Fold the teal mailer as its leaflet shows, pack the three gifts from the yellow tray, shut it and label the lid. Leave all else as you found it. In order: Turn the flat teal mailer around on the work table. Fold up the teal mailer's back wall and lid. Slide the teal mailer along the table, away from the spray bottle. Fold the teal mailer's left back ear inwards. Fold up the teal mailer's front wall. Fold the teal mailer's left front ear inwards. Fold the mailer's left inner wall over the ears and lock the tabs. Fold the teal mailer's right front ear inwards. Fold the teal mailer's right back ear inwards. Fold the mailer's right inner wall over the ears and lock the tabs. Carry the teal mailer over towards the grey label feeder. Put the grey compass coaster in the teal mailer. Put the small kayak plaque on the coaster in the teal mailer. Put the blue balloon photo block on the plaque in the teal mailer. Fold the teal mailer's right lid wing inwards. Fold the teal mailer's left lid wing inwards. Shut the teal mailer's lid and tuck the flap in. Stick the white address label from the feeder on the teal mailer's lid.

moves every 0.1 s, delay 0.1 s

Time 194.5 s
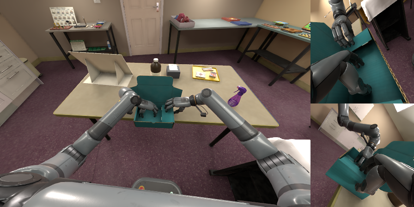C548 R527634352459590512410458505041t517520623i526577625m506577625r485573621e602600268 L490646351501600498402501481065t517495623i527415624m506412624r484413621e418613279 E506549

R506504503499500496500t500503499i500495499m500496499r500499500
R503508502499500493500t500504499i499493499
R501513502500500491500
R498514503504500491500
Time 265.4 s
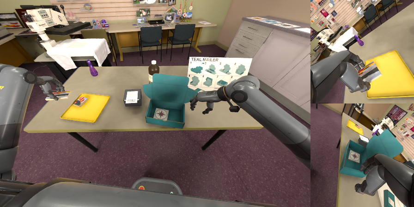C548 R560612337500600500417500556042t517518623i526576624m506576625r485576621e621583248 L369598356501600502518502402048t516487624i526422625m506422625r486458556e385594254 E506549

L533472505500513500500
L543486507500517500500
L547495507500518500500t503483498
L548499508500519500500
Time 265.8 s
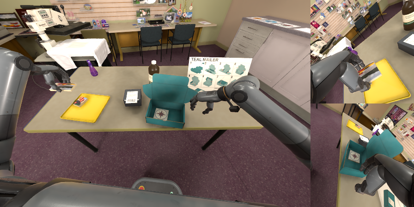C548 R560612337500600500417500556042t517518623i526576624m506576625r485576621e621583248 L385587359501600502497502400048t516487624i526422625m506422625r486458556e383590260 E506549

L547501508500519500500
L547500507500518500500
L548500507500518500500
L547499508500518500500
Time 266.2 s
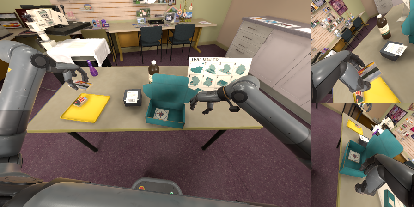C548 R560612337500600500417500556042t517518623i526576624m506576625r485576621e621583248 L406588361501600501469501405048t518487624i526422625m506422625r486458556e385590265 E506549

L547499508500518499500t500483498
L547500507500518499500
L547500506500519500500
L547499505501519500500
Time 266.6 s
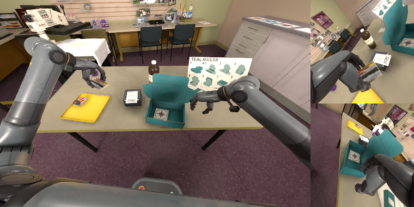C548 R560612337500600500417500556042t517518623i526576624m506576625r485576621e621583248 L427588365501600500444501417048t517487624i526422625m506422625r486458556e388588274 E506549

L546499502501518499500
L546500499500518499500
L546500495500518500500
L546500493500518500500
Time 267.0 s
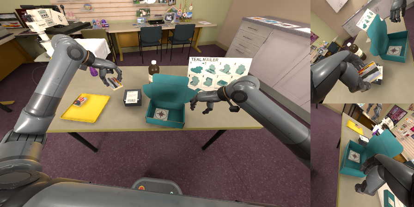C548 R560612337500600500417500556042t517518623i526576624m506576625r485576621e621583248 L448588365502600500423501437048t517487624i526422625m506422625r486458556e393587284 E506549

L546499491500518500500
L546499490500518500500
L545500490500518499500
L545500490500519499500
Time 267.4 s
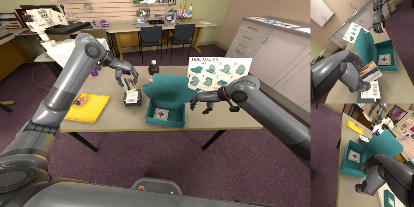C548 R560612337500600500417500556042t517518623i526576624m506576625r485576621e621583248 L469588361501600500408501461048t517487624i526422625m506422625r486458556e400587292 E506549

L546500491500519500500
L546499491500518500500
L546499490500518500500
L546501489500518499500
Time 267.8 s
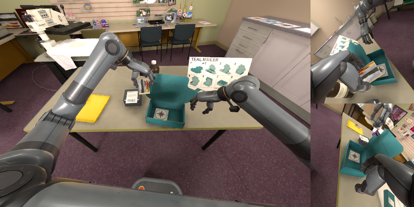C548 R560612337500600500417500556042t517518623i526576624m506576625r485576621e621583248 L489587356501600499401501488048t517487624i526422625m506422625r486458556e410585301 E506549

L545506490500518499500
L542513491500517500500
L531528494500512500500
L519542497501507499500
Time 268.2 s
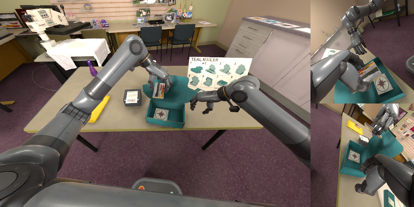C548 R559612337500600500417500556042t517518623i526576624m506576625r485576621e621583248 L508592352501600499401501515048t517487624i526422625m506422625r486458556e423584309 E506549

L507549499501503499500
L501550500500501500500
L499547501
L500543500
